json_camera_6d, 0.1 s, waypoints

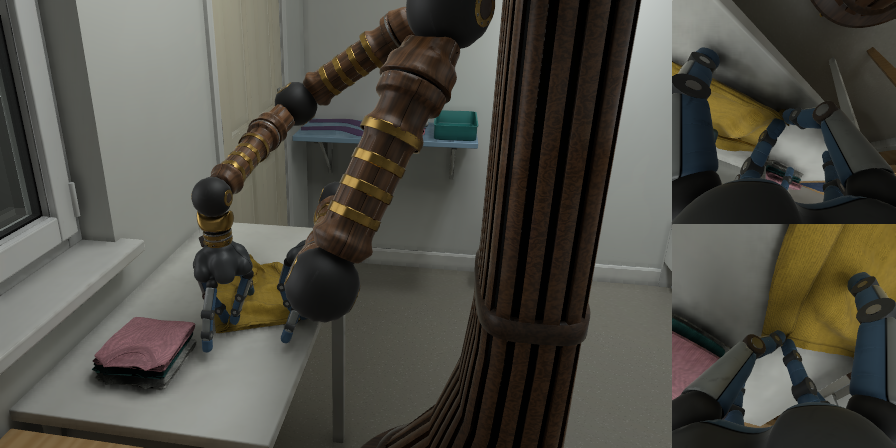R -236 204 1312, 6 92 39, 97 4 -25, 0, tips 0 -10 182, 115 0 177, 0 7 183, -116 0 177. L -85 201 1342, -32 89 33, 93 35 -5, 0, tips 0 11 174, 116 0 177, 3 -8 172, -116 0 177. Base. Camera 1521, -1 -92 -38
{"right": {"position": [-0.236, 0.204, 1.312], "rotation": [0.247, -0.394, 0.886, 0.967, 0.042, -0.251], "gripper": 0.000, "thumb": [0.000, -0.010, 0.182], "index": [0.115, 0.000, 0.177], "middle": [0.000, 0.007, 0.183], "ring": [-0.116, 0.000, 0.177]}, "left": {"position": [-0.085, 0.201, 1.342], "rotation": [0.161, -0.294, 0.942, 0.935, 0.352, -0.050], "gripper": 0.000, "thumb": [0.000, 0.011, 0.174], "index": [0.116, 0.000, 0.177], "middle": [0.003, -0.008, 0.172], "ring": [-0.116, 0.000, 0.177]}, "base": [0.000, 0.000, 0.000]}

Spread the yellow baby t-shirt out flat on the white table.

{"right": {"position": [-0.235, 0.207, 1.308], "rotation": [0.256, -0.392, 0.884, 0.965, 0.047, -0.258], "gripper": 0.000, "thumb": [0.000, 0.022, 0.159], "index": [0.116, 0.000, 0.177], "middle": [0.000, -0.039, 0.149], "ring": [-0.116, 0.000, 0.177]}, "left": {"position": [-0.084, 0.203, 1.337], "rotation": [0.135, -0.317, 0.939, 0.942, 0.335, -0.022], "gripper": 0.001, "thumb": [0.000, -0.003, 0.166], "index": [0.116, 0.000, 0.177], "middle": [0.000, 0.011, 0.160], "ring": [-0.116, 0.000, 0.177]}, "base": [0.000, -0.001, 0.000]}
